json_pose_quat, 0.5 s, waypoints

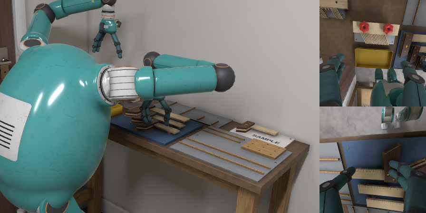R 331 -175 44, -1 -15 -99, 2 99 -15, 77, tips 0 -49 145, 12 45 146, -12 45 146. L 438 199 237, 0 0 -100, 0 -100 0, 126, tips 0 75 145, 12 -74 147, -12 -74 147. Base. Camera -854 -1062 640, 76 56 -34, 61 -79 5
{"right": {"position": [0.331, -0.175, 0.044], "rotation": [0.004, -0.010, -0.997, 0.075], "gripper": 0.077, "thumb": [0.000, -0.049, 0.145], "index": [0.012, 0.045, 0.146], "middle": [-0.012, 0.045, 0.146]}, "left": {"position": [0.438, 0.199, 0.237], "rotation": [0.002, -1.000, 0.000, 0.000], "gripper": 0.126, "thumb": [0.000, 0.075, 0.145], "index": [0.012, -0.074, 0.147], "middle": [-0.012, -0.074, 0.147]}, "base": [0.000, 0.000, 0.000]}

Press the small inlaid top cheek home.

{"right": {"position": [0.332, -0.176, 0.030], "rotation": [0.007, -0.011, -0.996, 0.085], "gripper": 0.084, "index": [0.012, 0.052, 0.147], "middle": [-0.012, 0.052, 0.147]}, "left": {"position": [0.439, 0.198, 0.237]}}
